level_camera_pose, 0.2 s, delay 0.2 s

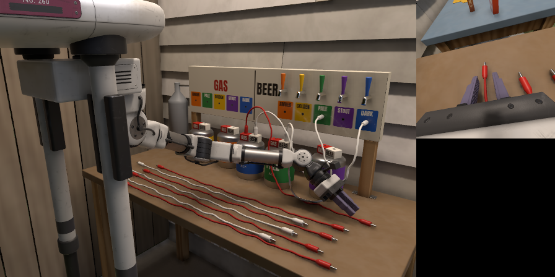R 457 499 921, 61 56 -56, -67 -2 -75, 31. Base. Camera 539, 0 27 96, 100 1 0
R614625480561556444433498425031 B500500500

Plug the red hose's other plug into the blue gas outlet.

R621630475560556444433498426031
